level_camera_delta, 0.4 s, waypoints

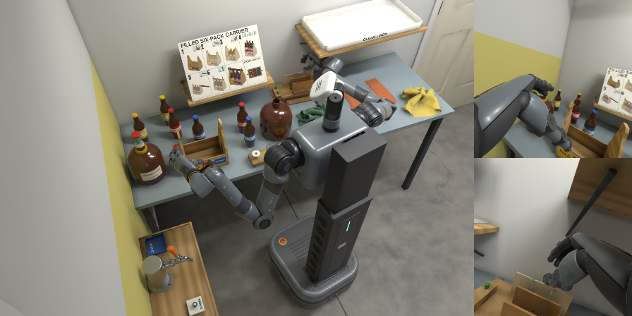R 305 1375 1797, -50 80 34, -20 -49 85, 25, tips 17 25 124, 25 67 125, 6 67 125, -13 40 67. L -275 1231 1033, 6 55 83, 89 34 -30, 96, tips 17 13 122, 29 -106 124, 6 -107 125, -18 -107 121. Base. Camera 1565, -4 77 63, 100 6 0

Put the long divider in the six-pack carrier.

R485532543471501493497t500502500i500499500m500499500r500500499 L500500500 B500500500
